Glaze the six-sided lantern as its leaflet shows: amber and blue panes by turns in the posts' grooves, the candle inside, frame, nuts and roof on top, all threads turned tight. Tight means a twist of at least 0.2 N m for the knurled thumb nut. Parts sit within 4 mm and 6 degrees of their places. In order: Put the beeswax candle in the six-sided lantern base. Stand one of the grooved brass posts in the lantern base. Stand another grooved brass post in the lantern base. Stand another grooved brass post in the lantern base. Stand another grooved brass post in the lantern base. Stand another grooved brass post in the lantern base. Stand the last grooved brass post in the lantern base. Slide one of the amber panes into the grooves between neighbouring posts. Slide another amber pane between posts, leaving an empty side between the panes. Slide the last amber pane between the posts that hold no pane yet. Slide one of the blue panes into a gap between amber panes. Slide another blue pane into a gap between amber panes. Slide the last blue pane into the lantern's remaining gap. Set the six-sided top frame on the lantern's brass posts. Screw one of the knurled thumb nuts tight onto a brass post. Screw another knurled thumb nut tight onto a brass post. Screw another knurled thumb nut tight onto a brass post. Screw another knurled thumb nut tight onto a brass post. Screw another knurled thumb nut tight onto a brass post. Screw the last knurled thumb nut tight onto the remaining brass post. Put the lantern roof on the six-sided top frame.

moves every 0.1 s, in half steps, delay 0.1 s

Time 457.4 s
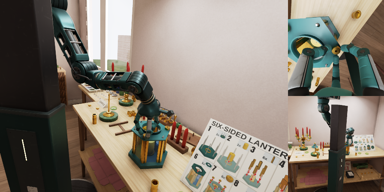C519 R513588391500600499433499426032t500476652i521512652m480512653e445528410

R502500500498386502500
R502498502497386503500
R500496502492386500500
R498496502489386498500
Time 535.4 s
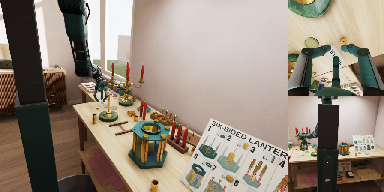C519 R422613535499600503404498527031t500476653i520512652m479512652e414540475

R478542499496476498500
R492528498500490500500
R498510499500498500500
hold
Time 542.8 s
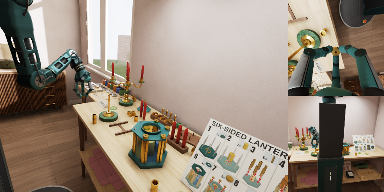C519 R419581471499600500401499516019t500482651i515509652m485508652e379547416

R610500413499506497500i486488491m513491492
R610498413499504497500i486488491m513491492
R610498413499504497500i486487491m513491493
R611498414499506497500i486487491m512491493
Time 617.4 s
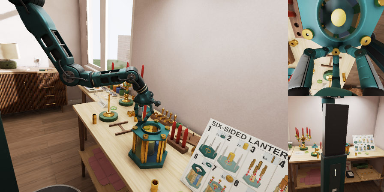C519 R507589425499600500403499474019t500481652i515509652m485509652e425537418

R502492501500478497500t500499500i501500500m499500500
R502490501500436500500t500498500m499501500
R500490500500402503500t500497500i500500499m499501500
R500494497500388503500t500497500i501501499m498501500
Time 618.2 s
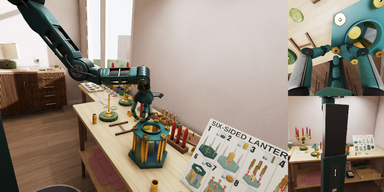C519 R508587425500600499494499400030t500477652i520512652m480511652e441526412

R499500502497386500500
R500498503494386498500
R499496502493386496500
R496496502492386494500
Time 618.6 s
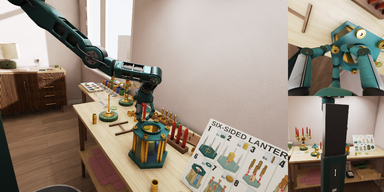C519 R508587425504600497571495429031t500476652i520512652m479512652e454511415

R497498503494386492500
R497498500497386495500
R498498499498388499500
R500500500499388502500
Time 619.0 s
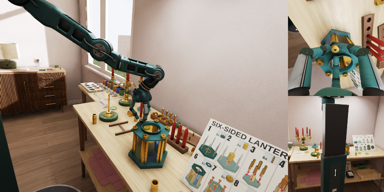C519 R507586425510600501599490505031t500476652i520512652m479512652e457506421

R502502501497386503500
R502502501496386505500
R502502501492386506500
R500502503491386505500
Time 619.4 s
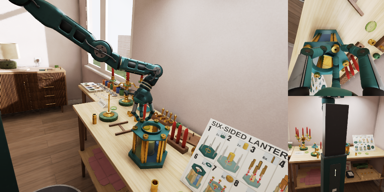C519 R508587425503600504563495578031t500476652i520512652m479512652e454510427

R500502503492386504500
R499502502494386501500
R499500502496386499500
R497500500497386497500
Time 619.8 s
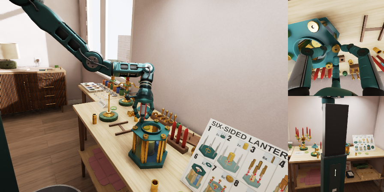C519 R508587425499600501484499599031t500476652i520512652m479512652e441525428

R498502499498386499500
R498508499500386500500
R498510499500388500500
R498510499501386498500
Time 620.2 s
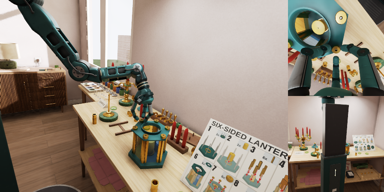C519 R508588425499600500416499554031t500476652i520512652m479512652e428535424

R501508498501408498500
R501504498501452498500
R500502500501486498500
hold
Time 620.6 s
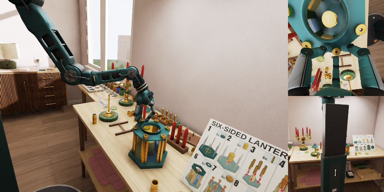C519 R508589425500600499401500514031t500476652i520512652m479512652e425537421

hold
hold
hold
R497502500
R497504500
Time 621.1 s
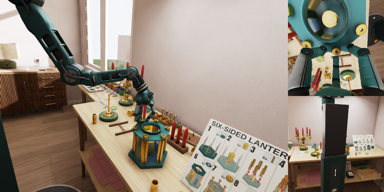C519 R508589425500600500401500514031t500476652i520512652m479512652e424537421

hold
hold
hold
Rt500503500i497498500m503498500
R500500500500502500500t500504500i496498500m504498500
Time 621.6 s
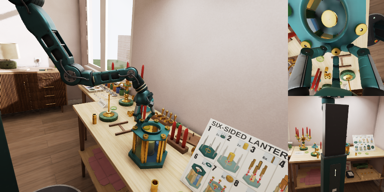C519 R507589425500600500401500514030t500477652i520512652m479512652e424537421

Rt500504500i496498500m504498500
R500500500500510500500t500504500i496498500m504498500
R500500500502546501500t500502500i496498499m503498499
R500500500502586501500t500506497i491495495m509495495
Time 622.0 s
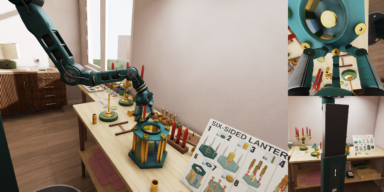C519 R507590425500600500404500529022t500480653i516509653m483510652e425537422

R500500500500608500500t500512494i485491491m515491491
R502498501497612500500t500514493i483490490m517490490
R502498501497614500500t500515493i483490490m517490490
R502498501500614500500
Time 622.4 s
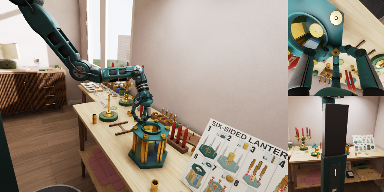C519 R507590425500600500455500589019t500481652i515508651m485509651e435530427

R500496500501614498500
R500496500503614500500i483490490
R501496498506614499500
R500496497510614498500
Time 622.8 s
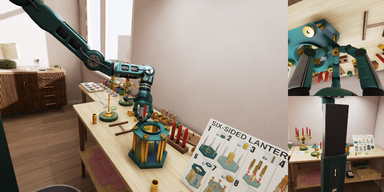C519 R507590425501600502536497593018t500481652i515508651m485509651e450515429

R498494499509614492500
R498494499508614491500
R497494500506614492500
R499494502505614494500
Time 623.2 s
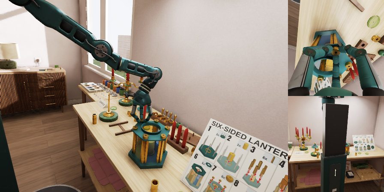C519 R507590425510600503593490535019t500482652i515509652m485509651e456507424

R500494500504614498500
R500496500503614503500
R502496501505614507500
R503496500506614508500
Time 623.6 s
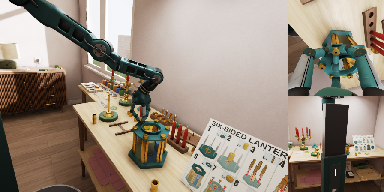C519 R507590425507600496588492454019t500482652i515509652m485509651e457507418

R501498498509614508500
R501498498509614505500t500514493i483489489m516489490
R501498498507614501500
R500498500504614498500i483489489m516490490
